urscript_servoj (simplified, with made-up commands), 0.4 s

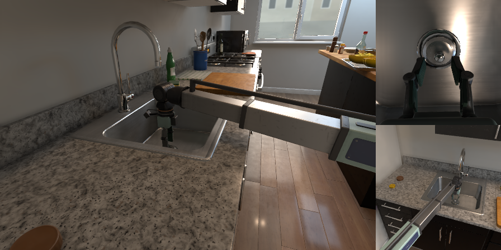R joints 14 94 227 211 0 -94 -15, 919 -222 797, 0 0 -100, 1 -100 0, 45. Torso joints 476. Base. Camera 562 499 1254, 31 -85 -43, -94 -33 -2
servoj([0.2489, 1.6365, 0.227, 0.211, -0.0036, -1.6336, -0.2595])
rq_move(135)
set_torso([0.476])
set_base([0.000, 0.000, 0.0000])

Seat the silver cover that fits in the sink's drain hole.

servoj([0.1995, 1.6940, 0.199, 0.183, -0.0028, -1.6926, -0.2101])
rq_move(0)
